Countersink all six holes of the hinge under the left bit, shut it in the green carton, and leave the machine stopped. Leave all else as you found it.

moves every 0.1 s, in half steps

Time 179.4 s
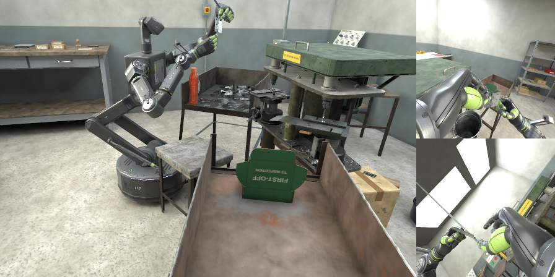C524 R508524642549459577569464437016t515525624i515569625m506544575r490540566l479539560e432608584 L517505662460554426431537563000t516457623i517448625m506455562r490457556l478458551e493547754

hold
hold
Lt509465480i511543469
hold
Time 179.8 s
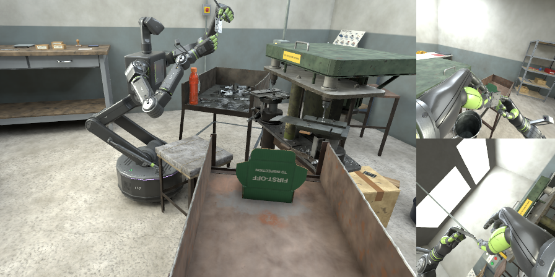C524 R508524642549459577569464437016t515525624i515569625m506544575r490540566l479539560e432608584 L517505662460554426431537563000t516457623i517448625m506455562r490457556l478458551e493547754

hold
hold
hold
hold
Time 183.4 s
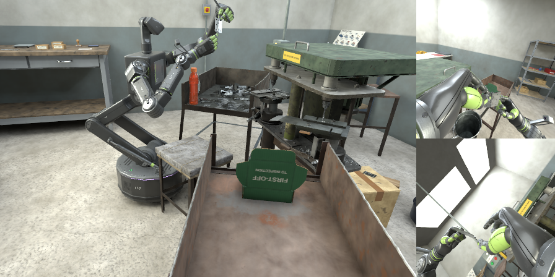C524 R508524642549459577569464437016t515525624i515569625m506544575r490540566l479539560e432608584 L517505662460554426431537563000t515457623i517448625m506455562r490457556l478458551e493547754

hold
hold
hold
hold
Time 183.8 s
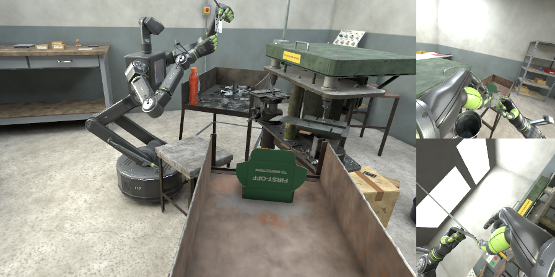C524 R508524642549459577569464437016t515525624i515569625m506544575r490540566l479539560e432608584 L517505662460554426431537563000t515457623i517448625m506455562r490457556l478458551e493547754

hold
hold
hold
hold
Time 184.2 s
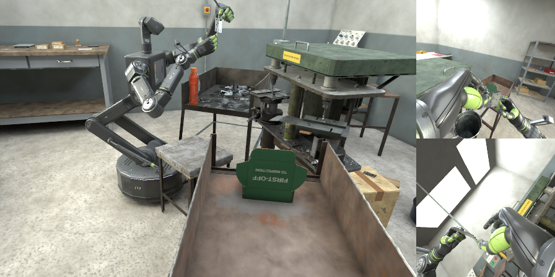C524 R508524642549459577569464437016t515525624i515569625m506544575r490540566l479539560e432608584 L517505662460554426431537563000t515457623i517448625m506455562r490457556l478458551e493547754

hold
hold
hold
hold
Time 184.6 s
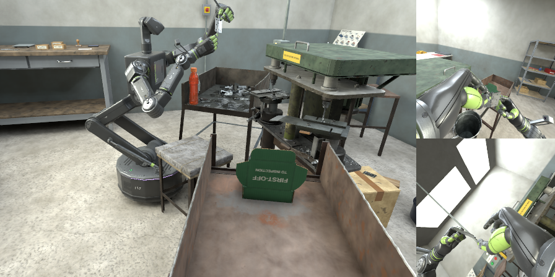C524 R508524642549459577569464437016t515525624i515569625m506544575r490540566l479539560e432608584 L517505662460554426431537563000t515457623i517448625m506455562r490457556l478458551e493547754

hold
hold
hold
hold
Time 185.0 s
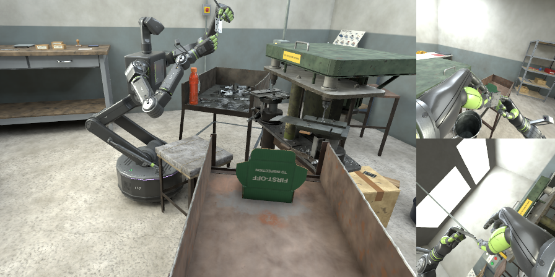C524 R508524642549459577569464437016t515525624i515569625m506544575r490540566l479539560e432608584 L517505662460554426431537563000t515457623i517448625m506455562r490457556l478458551e493547754

hold
hold
hold
R502496511503504496500
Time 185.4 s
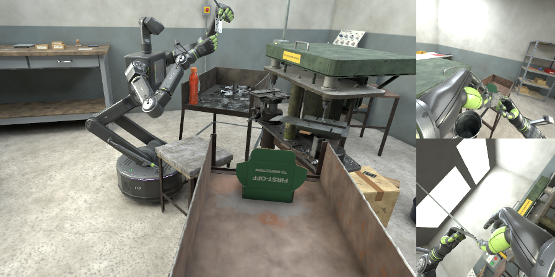C524 R509524642549459577568464437016t515525624i515569625m506544575r490540566l479539560e432608584 L517504662460554426431537563000t515457623i517448625m506455562r490457556l478458551e493547754

R504496521504508490500
R507496530506512489500
R509496532506514487500
R509492530506510491500
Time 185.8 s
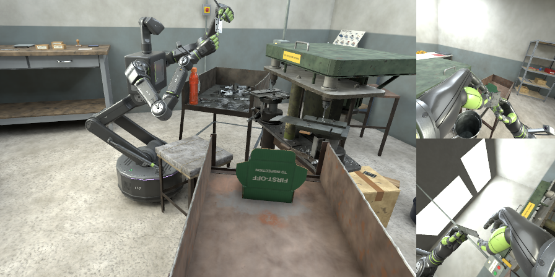C524 R511523648552452571560461430016t515525624i515569625m506544575r490540566l479539560e441616595 L517505662460554426431537563000t515457623i517448625m506455562r490457556l478458551e493547754

R512488526503506494500
R510486522
R507488517e518490511
R506488513e513490506
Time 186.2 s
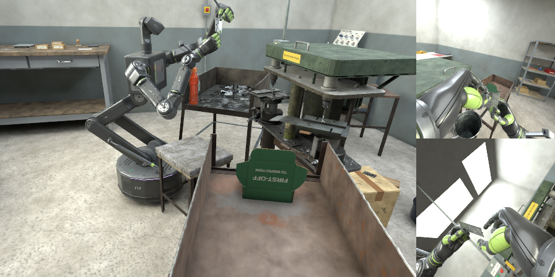C524 R513521652552450569558461428016t515525624i515569625m506544575r490540566l479539560e448617601 L517505662460554426431537563000t515457623i517448625m506455562r490457556l478458551e493547754

R506490511t500505500i500495500e513492508
R506490511e512494510
R506492511i500495500e511494508
R503494509t500504500i500495500
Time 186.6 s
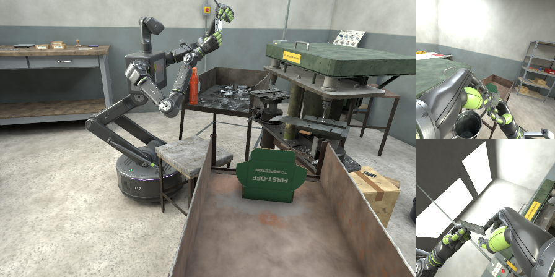C524 R515519654552450569558461428009t515530624i515564625m506544574r490540566l479539560e450615603 L517504662460554425431537563000t515457623i517448625m506455562r490457556l478458551e493547754

R499496504t500504500i501495500
Ri501495500
Rt500504500i501495500
Rt499504500i500495500
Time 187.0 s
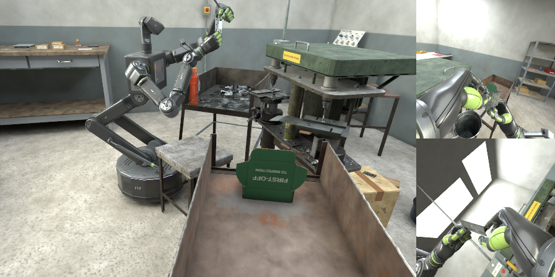C524 R515519654552451569558461428001t515534624i516558626m506544574r490540566l479539560e451615603 L517505662460554425431537563000t515457623i517448625m506455562r490457556l478458551e493547754

Rt499504500i500495500
Rt500504500i500495500 Lt508467481i511544467
Rt500504500i500495500
Rt500504500i500499499
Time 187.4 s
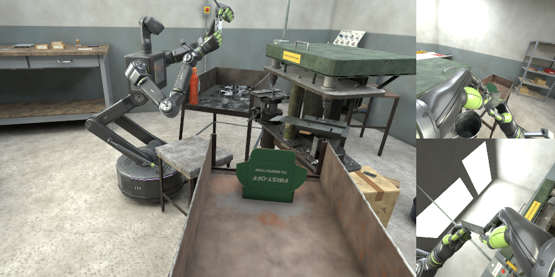C524 R515519654552451569558461428000t515538625i516554626m506544574r490540566l479539560e450615603 L517505662460554426431537563000t515457623i517448625m506455562r490457556l478458551e493547754

Ri500500499
Rt502514495i503484494m500500498r500500499l500500499
Rt504528487i506471486m500500497r500500497l501500497
Rt505539477i508462476m500500497
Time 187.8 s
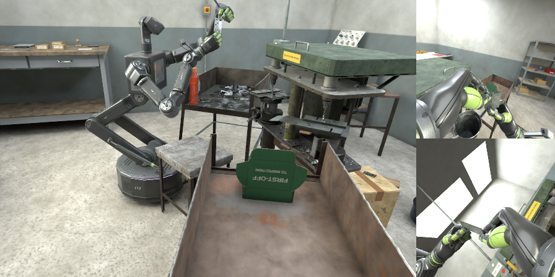C524 R515519654552451569558461428000t516539625i517549625m506544572r490540564l479539558e450615603 L517505662460554426432537563000t515457623i517448625m506455562r490457556l478458551e493547754

Rt505541475i508463475m500500497r500500497l501501497
Rt506542474i509462474m500500497r500500497l501500497
Ri509462473m500500497
Rm500500497r500500497l500500498
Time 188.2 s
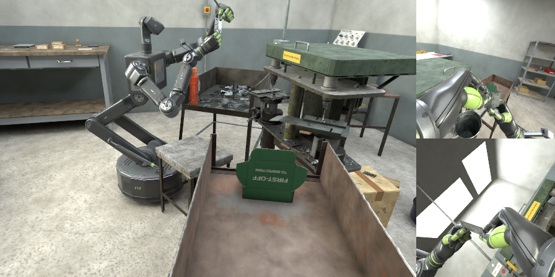C524 R515519654552450569558461428000t516540624i517550625m506544569r490540561l479539555e451615603 L517504662460554426431537563000t515457623i517448625m506455562r490457556l478458551e493547754

Rt505540475m500500497r500500497l500500498
hold
Rm500500497r500501498l500501498
hold
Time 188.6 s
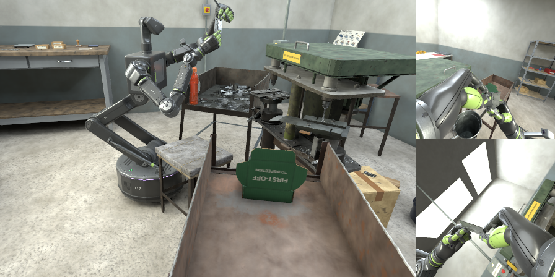C524 R515519654553450569558461428000t516541624i517550625m506544565r490540558l479540552e451615603 L517505662460554425431537563000t515457623i517448625m506455562r490457556l478458551e493547754

hold
Rm500501498r499501499l500501499
hold
hold
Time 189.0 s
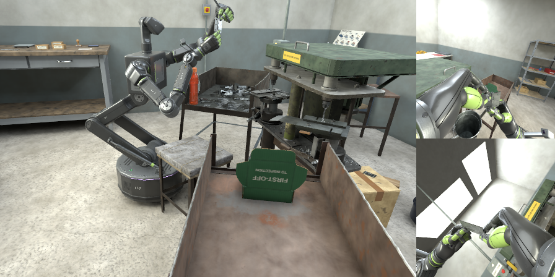C524 R515519654552450569558461428000t516541624i517550625m506545563r490541557l478541551e451615603 L517505662460554425431537563000t515457623i517448625m506455562r490457556l478458551e493547754

Rr500502499l500501499
hold
hold
hold
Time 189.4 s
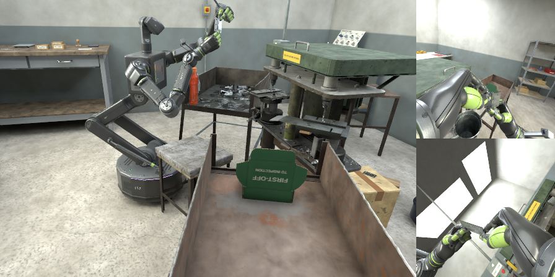C524 R515519654552450569558461428000t516541624i517550625m506545563r490543556l478542551e451615603 L517505662460554425431537563000t515457623i517448625m506455562r490457556l478458551e493547754

Lt506476489i508534480
Lt502493498i502511496
Lt500501500i500499500
Lt500503500i500496500
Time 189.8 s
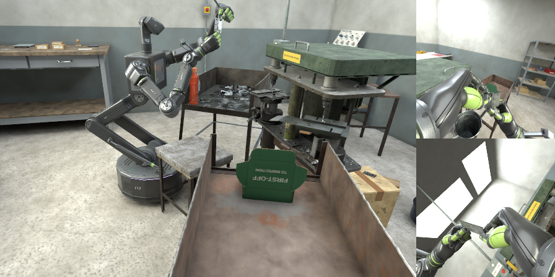C524 R515519654552450569558461428000t516541624i517550625m506545563r490543556l478542551e451615603 L517504662460553425431537563000t515459624i517446626m506455562r490457556l478458551e493547754

Lt500505500i499494500m500500501
Lt500512500i498487499m500500502r500502503l500500503
Rt505537478i508464477 Lt500513500i498490500m500501507r500502506l501502505
Rt503530484i506471483m500501499r500501499 Lt500512500i499494500m500501504r500501505l500501503
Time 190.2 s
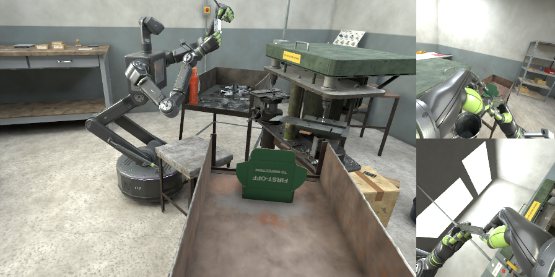C524 R515519654552450569558461428000t515541624i517550625m506545563r490543556l478542551e450615603 L517504662460554425431537563011t515472624i515435625m506456567r490459560l478459555e493547754

Rt502522490i504478490m500501498r500501498l500500499 Lt501508499m500501507r500500503l501502504
Rt503519492i504482492m500500499r500501499 Lt501504500m500500505r500500502l500501504
Lt501500500m500500505r500500502l501501503
Ri504481491r500500501l501500501 L498496502t500496501r500500502l500500502
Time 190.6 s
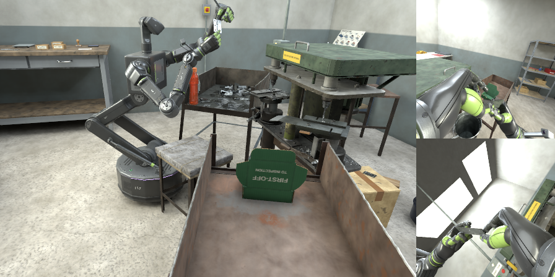C524 R515519654552450569558461428000t514540624i517551625m506545562r490544555l478542550e450615603 L517504662460554425431537563017t515477624i515435625m507457573r490459563l479461558e493547754

Lt500495501m500500502r500500502
Lt500495500r500500502l500500501
Lt500496500r500500502
hold
